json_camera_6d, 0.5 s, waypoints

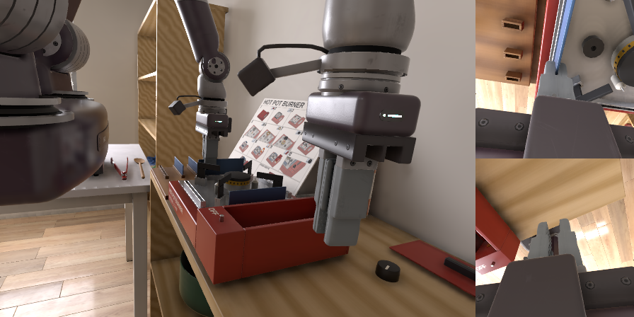R 93 64 262, -7 97 21, 16 22 -96, 14. L -69 13 670, -7 97 22, 41 23 -88, 2. Base. Camera 262, 7 -97 -22
{"right": {"position": [0.093, 0.064, 0.262], "rotation": [0.985, 0.035, 0.171, 0.158, 0.224, -0.962], "gripper": 0.014}, "left": {"position": [-0.069, 0.013, 0.670], "rotation": [0.910, -0.026, 0.414, 0.408, 0.228, -0.884], "gripper": 0.002}, "base": [0.000, 0.000, 0.000]}

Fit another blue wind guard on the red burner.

{"right": {"position": [0.093, 0.064, 0.262], "rotation": [0.985, 0.035, 0.172, 0.160, 0.225, -0.961], "gripper": 0.014}, "left": {"position": [-0.068, 0.015, 0.669], "rotation": [0.910, -0.022, 0.414, 0.408, 0.226, -0.884], "gripper": 0.000}, "base": [0.000, 0.000, 0.000]}
